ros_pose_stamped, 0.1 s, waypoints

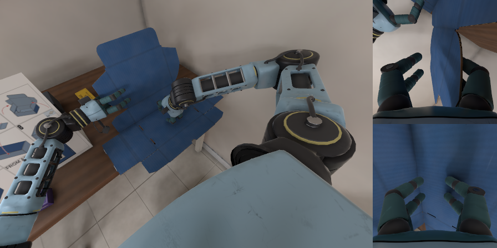R 466 -229 810, 50 3 -87, -86 -6 -50, 38, tips 19 -28 131, 19 26 131, -19 26 131, -19 -28 131. L 560 -96 922, 19 -98 -8, 87 20 -46, 51, tips 19 36 131, 19 -31 130, -19 -31 130, -19 32 131. Base. Head -39 55. Camera 107 -45 1293, 44 -36 -82, -63 -78 0
right_pose: {position: {x: 0.4665, y: -0.2292, z: 0.8101}, orientation: {x: -0.707, y: 0.658, z: -0.177, w: 0.188}}
right_gripper: {position: 0.0383}
right_thumb: {thumb_x: 0.0186, thumb_y: -0.0280, thumb_z: 0.1309}
right_index: {index_x: 0.0186, index_y: 0.0265, index_z: 0.1313}
right_middle: {middle_x: -0.0186, middle_y: 0.0263, middle_z: 0.1313}
right_ring: {ring_x: -0.0186, ring_y: -0.0284, ring_z: 0.1314}
left_pose: {position: {x: 0.5596, y: -0.0960, z: 0.9218}, orientation: {x: 0.320, y: 0.661, z: -0.544, w: 0.407}}
left_gripper: {position: 0.0506}
left_thumb: {thumb_x: 0.0187, thumb_y: 0.0357, thumb_z: 0.1308}
left_index: {index_x: 0.0186, index_y: -0.0311, index_z: 0.1303}
left_middle: {middle_x: -0.0186, middle_y: -0.0312, middle_z: 0.1304}
left_ring: {ring_x: -0.0186, ring_y: 0.0325, ring_z: 0.1307}
base: {forward: 0.0000, left: 0.0000, turn_left: 0.000}
head: {pan: -0.678, tilt: 0.967}

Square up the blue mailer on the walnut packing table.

right_pose: {position: {x: 0.4671, y: -0.2294, z: 0.8025}, orientation: {x: -0.706, y: 0.659, z: -0.177, w: 0.190}}
right_gripper: {position: 0.0506}
right_thumb: {thumb_x: 0.0186, thumb_y: -0.0279, thumb_z: 0.1308}
right_index: {index_x: 0.0186, index_y: 0.0393, index_z: 0.1322}
right_middle: {middle_x: -0.0186, middle_y: 0.0403, middle_z: 0.1323}
right_ring: {ring_x: -0.0186, ring_y: -0.0282, ring_z: 0.1314}
left_pose: {position: {x: 0.6149, y: -0.0936, z: 0.8987}, orientation: {x: 0.075, y: 0.744, z: -0.556, w: 0.363}}
left_gripper: {position: 0.0613}
left_thumb: {thumb_x: 0.0185, thumb_y: 0.0391, thumb_z: 0.1305}
left_index: {index_x: 0.0186, index_y: -0.0376, index_z: 0.1306}
left_middle: {middle_x: -0.0186, middle_y: -0.0377, middle_z: 0.1307}
left_ring: {ring_x: -0.0186, ring_y: 0.0435, ring_z: 0.1317}
base: {forward: -0.0006, left: -0.0005, turn_left: 0.000}
